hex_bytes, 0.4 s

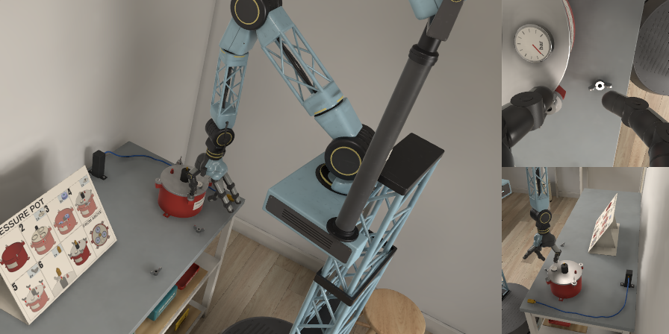R 105 1204 1462, -1 100 1, 90 2 -43, 49, tips 0 -45 178, 30 124 157, 0 27 178, -30 125 157. Camera 1355, 13 58 80, 97 -23 0

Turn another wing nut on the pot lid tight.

7EE8038008008007F9CBE8008917C5800800800800800800800800800
